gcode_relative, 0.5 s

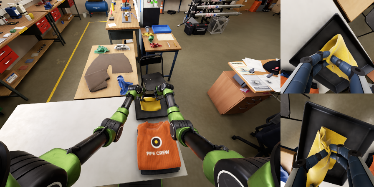R 716 -162 116, 3 2 -100, -86 -51 -4, 1, tips 0 -6 140, 12 13 146, -12 11 145. L 695 -11 123, 5 -5 -100, 75 -66 7, 0, tips 0 15 143, 12 -1 145, -12 2 144. Base. Head 0 52. Camera 112 -1 952, 62 0 -79, 0 -100 0

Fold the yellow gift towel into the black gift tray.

T1 G91 G1 X-24.6 Y-2.0 Z-39.1 A0.0 B0.0 C0.0 S0.0
T2 G91 G1 X-25.3 Y-2.9 Z-42.2
